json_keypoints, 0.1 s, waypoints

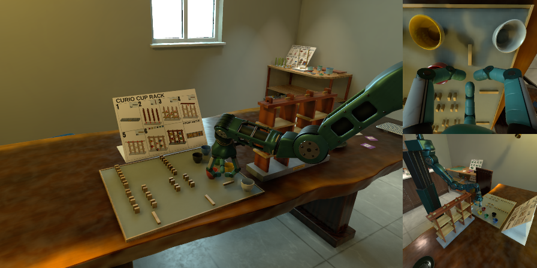R 583 -63 55, -1 0 -100, -50 87 0, 17, tips 0 -17 137, 14 8 137, -14 8 136. Base. Camera 201 741 605, 47 -79 -39, -86 -52 2
{"arm": {"points": [584.1, -62.9, 175.1, 592.7, -79.4, 55.1, 574.1, -47.4, 55.1], "thumb": [0.0, -17.2, 136.8], "index": [14.4, 8.3, 136.6], "middle": [-14.3, 8.3, 136.4]}, "base": [0.0, 0.0, 0.000]}

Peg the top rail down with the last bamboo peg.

{"arm": {"points": [583.0, -66.3, 147.0, 589.9, -83.2, 27.0, 575.4, -49.6, 27.0], "thumb": [0.0, -16.8, 137.1], "index": [14.4, 8.7, 136.8], "middle": [-14.8, 8.0, 136.6]}, "base": [0.1, 0.0, 0.001]}
